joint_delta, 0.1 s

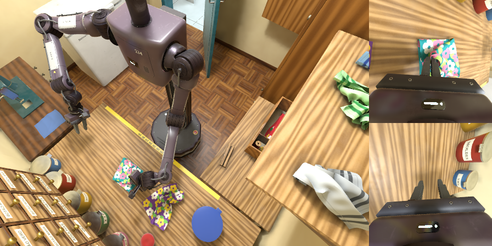R joints 84 64 -113 112 -35 -25 33, 516 -235 971, 49 14 -86, 87 1 50, 36. L joints 20 -2 28 65 -68 -61 34, 573 176 872, 32 -53 -79, -19 -85 49, 3. Torso joints 860. Base. Camera 471 504 1879, -32 -26 -91, -57 82 -4

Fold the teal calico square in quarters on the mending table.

L507508510473495513491502 B500500500
